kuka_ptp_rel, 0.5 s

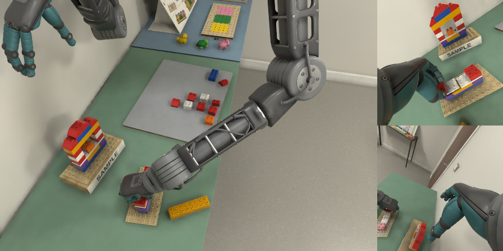R joints 5 -7 -31 142 -24 -115 14, 379 -85 475, 0 0 -100, 100 0 0, 96, tips 15 -12 123, 21 106 124, 4 106 125, -13 107 122. L joints 11 27 -43 81 58 -45 -51, 426 107 85, 0 0 -100, -36 93 0, 25, tips 14 -26 124, 23 -66 125, 6 -66 125, -10 -43 56. Torso joints 625. Base. Camera 653 391 800, -56 -31 -77, -47 88 0

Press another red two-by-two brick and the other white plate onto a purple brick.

L: PTP_REL {A1 0.25, A2 -0.54, A3 0.04, A4 -1.29, A5 0.86, A6 -0.27, A7 -0.18}
L: GRIP(10.0)
